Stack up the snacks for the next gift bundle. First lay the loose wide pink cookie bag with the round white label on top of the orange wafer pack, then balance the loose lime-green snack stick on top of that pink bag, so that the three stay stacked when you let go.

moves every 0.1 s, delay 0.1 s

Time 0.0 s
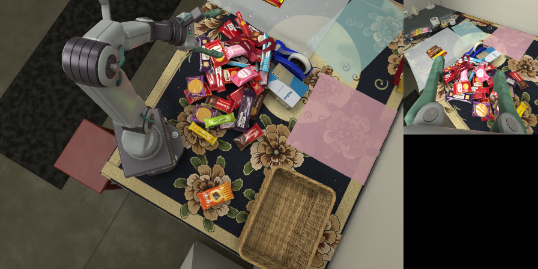C582 R512660345583550525508534406100

hold
R504506500498499499500
R509516500494498499500
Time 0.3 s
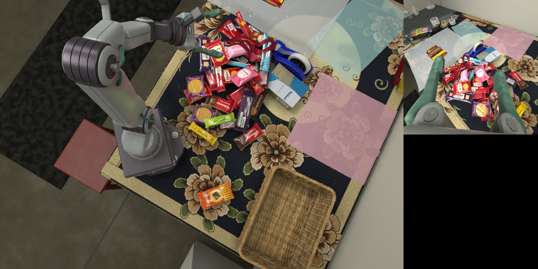C582 R512661345583550525508532406100

R516528500490496498500
R521538500487494497500
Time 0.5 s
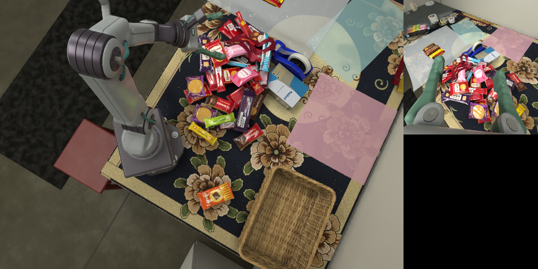C582 R516667345583550523511525404100

R524544499485492497500
R525546498484491497496
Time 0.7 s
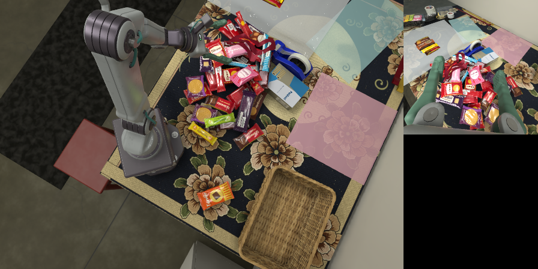C582 R521676345583551522517514403100

R525546497485490497500
R524546498486489497488
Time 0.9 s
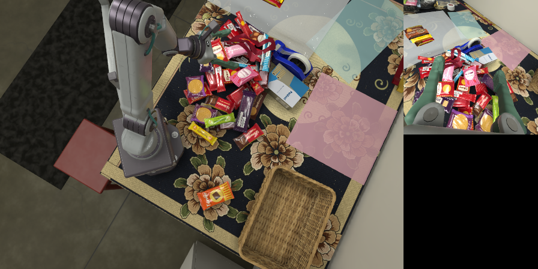C582 R527686344583552522525502403096

R523545498486488497500
R522542498486488496500
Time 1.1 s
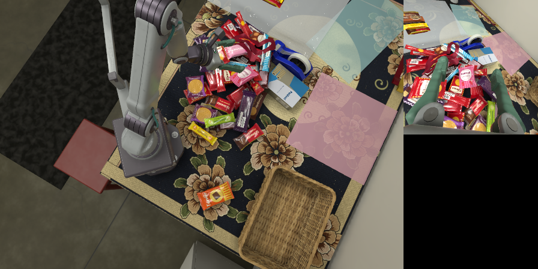C582 R532697344582553524533491406088

R520539497487488496500
R519538497487488496500
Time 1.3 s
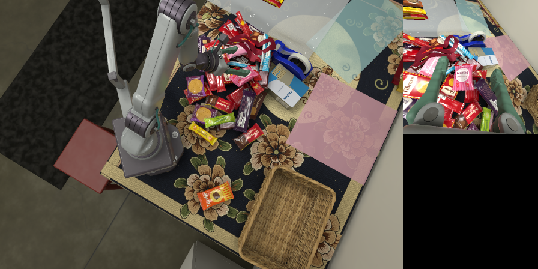C582 R536705343581552526541481411088

R515535497490490497500
R510530498493493498500
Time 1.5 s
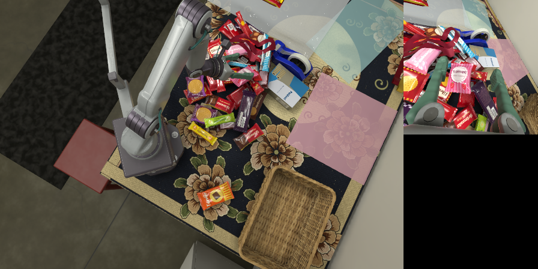C582 R540713342580553528547473416088

R505519498496496499500
R501508499
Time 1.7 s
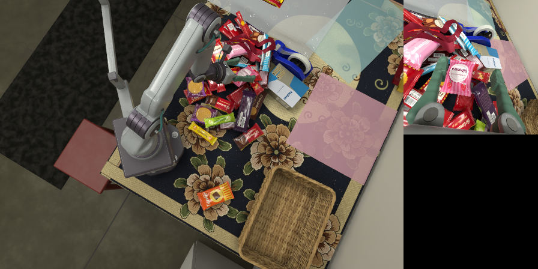C582 R541718342580553529550469419088

R500501500
hold
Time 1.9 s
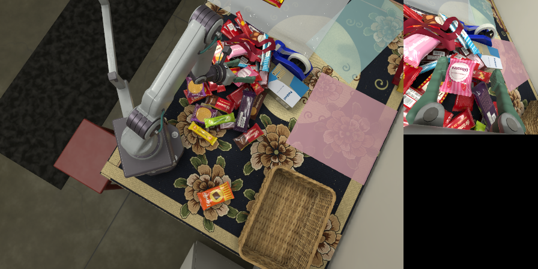C582 R541718342580553529550469419088

hold
R501504500
R501511500499500499500
R501519500
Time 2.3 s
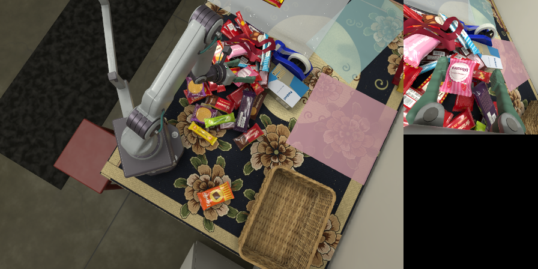C582 R541720342580553529550469419088

R501523499500501500500
R501523499
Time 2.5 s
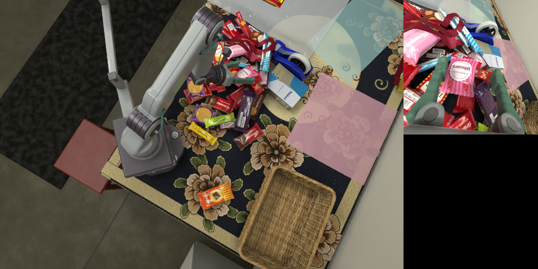C582 R542724342580552529550468419088

R501519499
R500515500
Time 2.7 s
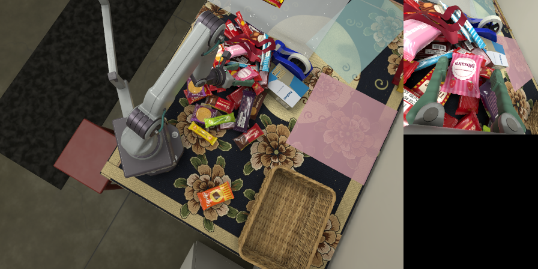C582 R542729342580553528549468419088

R500512500499500500500
R500510500
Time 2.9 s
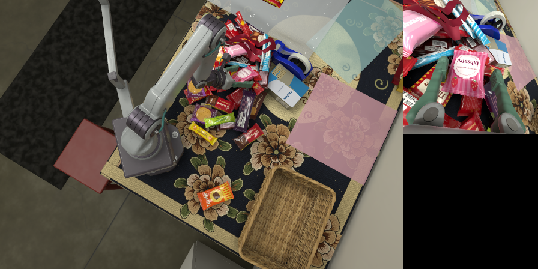C582 R542732342580553528549468419088

R500507500
R499505500
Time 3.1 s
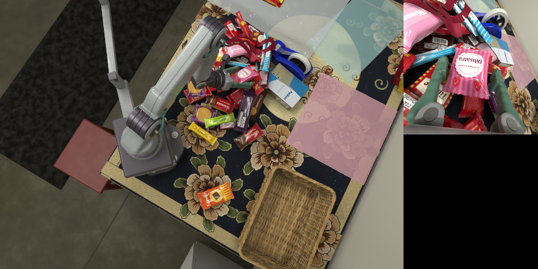C582 R542734342580553528549468419088

hold
hold
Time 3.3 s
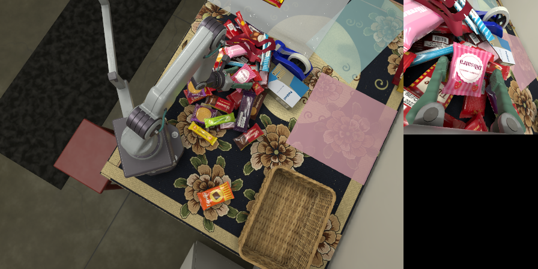C582 R542735342580553528549468419088

R500500500500500500460
R500500500500500500460
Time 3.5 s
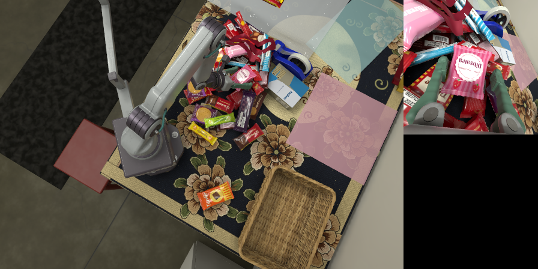C582 R542735342580553528549468419088

R500500500500500500460
R500500500500500500460
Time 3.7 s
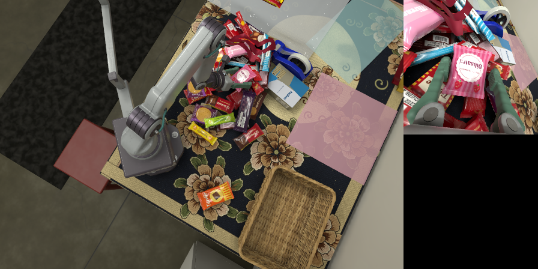C582 R542735342580553528549468419061

R500500500500500500490
R500500500500500500494
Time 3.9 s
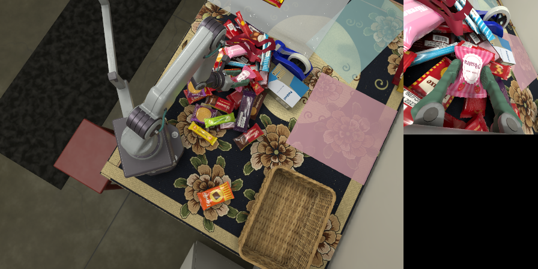C582 R542735342580553528549468419031

hold
R501500500
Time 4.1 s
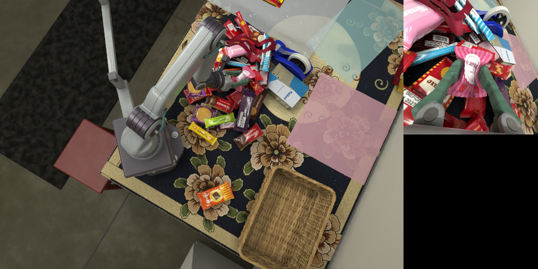C582 R542735342580553528549468419027

hold
hold
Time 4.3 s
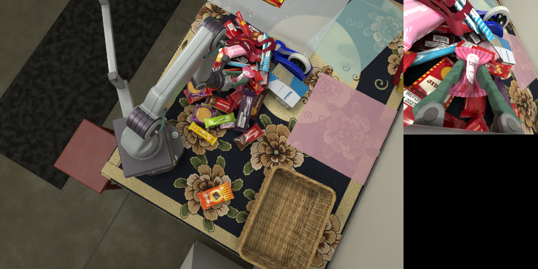C582 R542735342580553528549468419027

hold
R500496500
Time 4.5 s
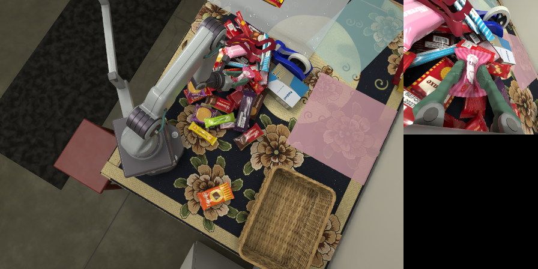C582 R542735342580553528549468419027

R499492500500499501500
R499487500
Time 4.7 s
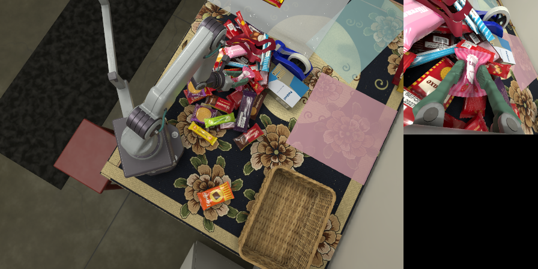C582 R542734342580553528549468419027

R500482500
R500476500
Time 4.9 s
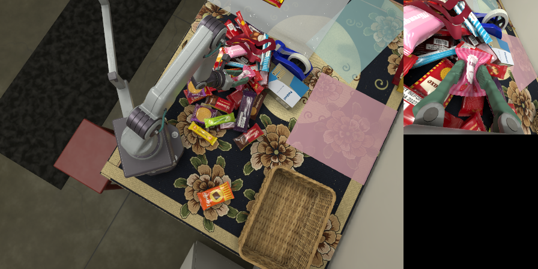C582 R542731342580553529550468419027

R500472500
R500474500
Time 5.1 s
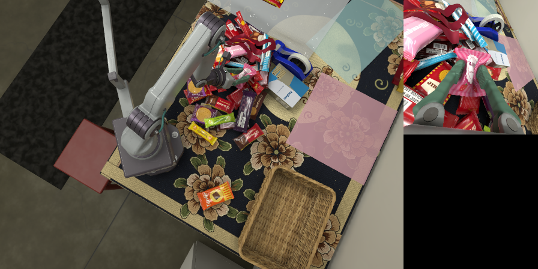C582 R541725342580553529550468419027

R500480500
R500490499
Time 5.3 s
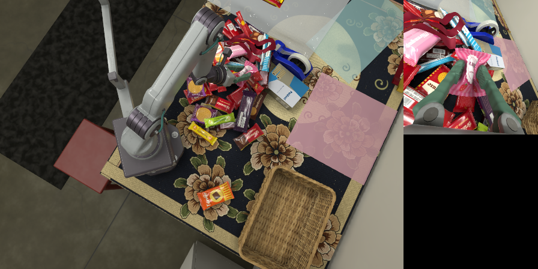C582 R542720342579554529550469419027

hold
hold
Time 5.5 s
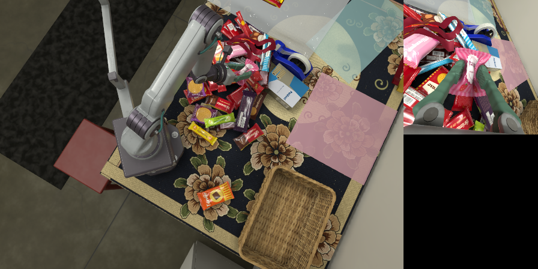C582 R541718341579554528550468419027

hold
R500495495502504499500
R500491488504509499500
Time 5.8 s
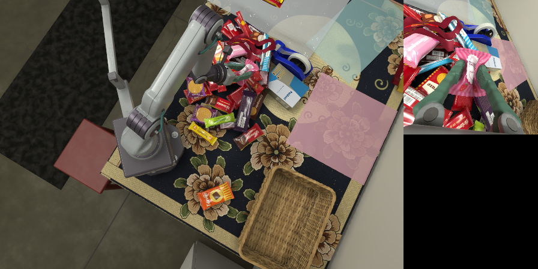C582 R542718341580553528549469419027

R500489480504513499500
R500489473504516499500
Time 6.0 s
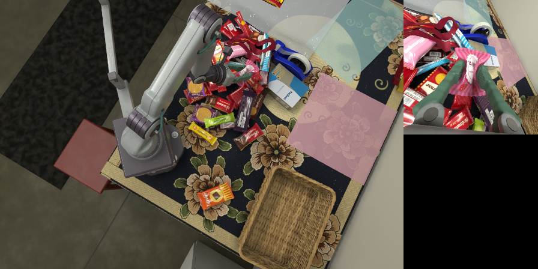C582 R542716338582552523542471414027

R499490469505518499500
R498493467504519500500
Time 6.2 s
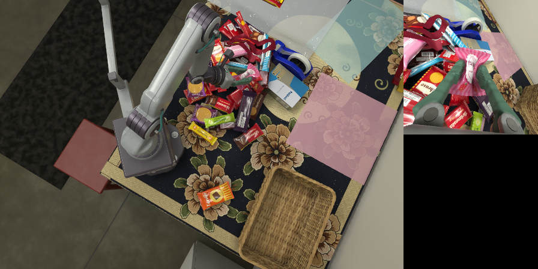C582 R542713331585551514531474409027

R497497466503519501500
R496500465502519501500
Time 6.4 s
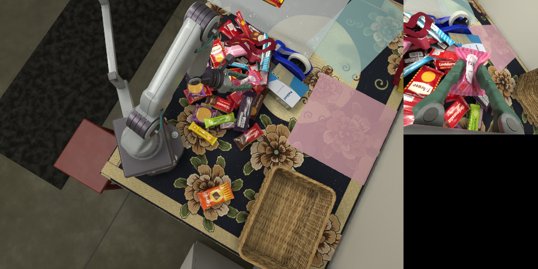C582 R541712324586551504518477404027

R495503465501519501500
R495505464501519502500
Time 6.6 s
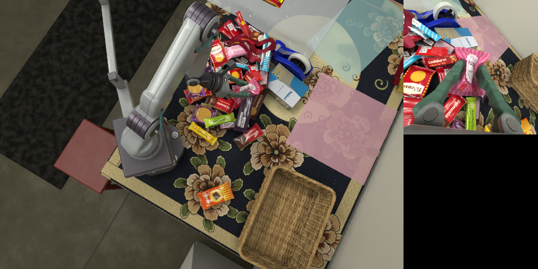C582 R540712317585551492504478402027

R494506464502519502500
R492507464502519502500
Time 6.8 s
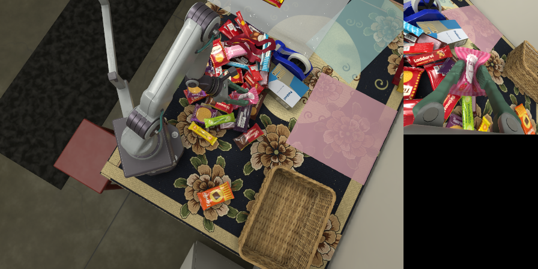C582 R539713309583553481491479403027

R491507463501519502500
R491507463501519501500
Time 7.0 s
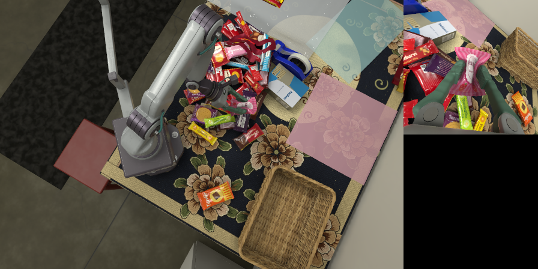C582 R537715301579554470477481405027

R491508463501520501500
R491508463501519500500
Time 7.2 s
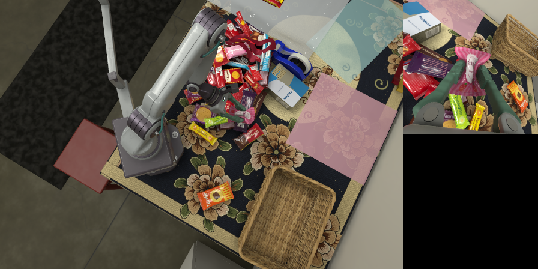C582 R535716292573555460464481409027

R490508463501519500500
R489508462502519500500
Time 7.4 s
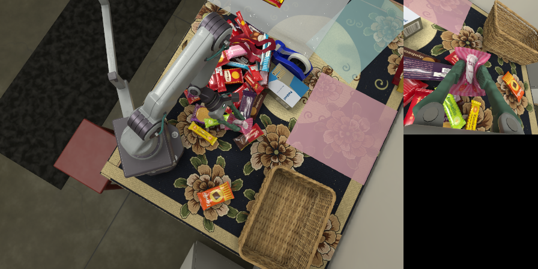C582 R533718284567555450451482415027

R490507462502519499500
R489507462501519499500
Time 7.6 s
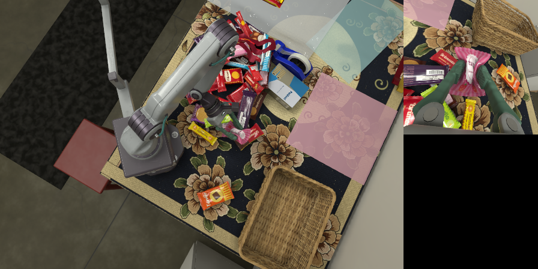C582 R531720276559556442439484422027

R489507462501519499500
R489506461501519498500
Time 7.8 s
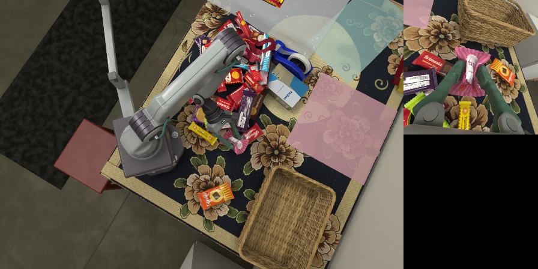C582 R528721268550556435428485432027

R489506461502519497500
R488505460502519497500
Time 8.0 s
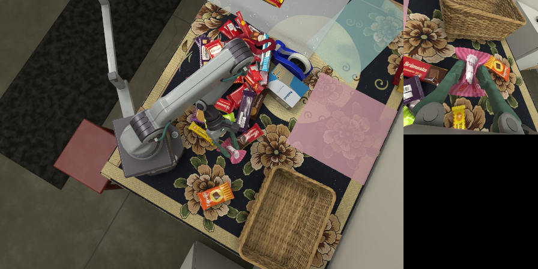C582 R526723259542556429419487443027

R487505460502518498500
R486505459502518497500
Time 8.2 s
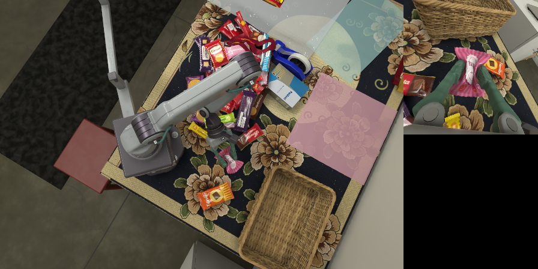C582 R523724250533557424412490454027

R486505459502519497500
R485505459502519496500
